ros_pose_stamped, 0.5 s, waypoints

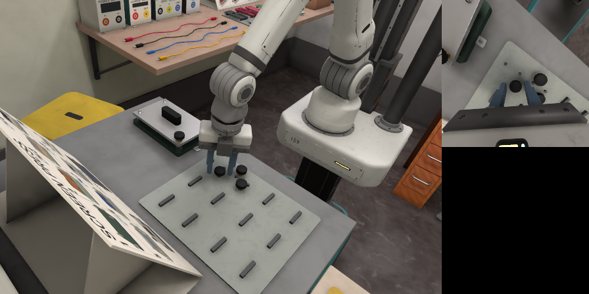R 489 -86 28, 0 0 -100, -63 78 0, 38. Camera 943 222 544, -63 -44 -63, -64 76 11
pose: {position: {x: 0.4894, y: -0.0862, z: 0.0281}, orientation: {x: 0.333, y: -0.943, z: 0.002, w: 0.000}}
gripper: {position: 0.0379}

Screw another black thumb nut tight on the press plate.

pose: {position: {x: 0.4898, y: -0.0859, z: 0.0262}, orientation: {x: 0.332, y: -0.943, z: 0.002, w: 0.000}}
gripper: {position: 0.0189}
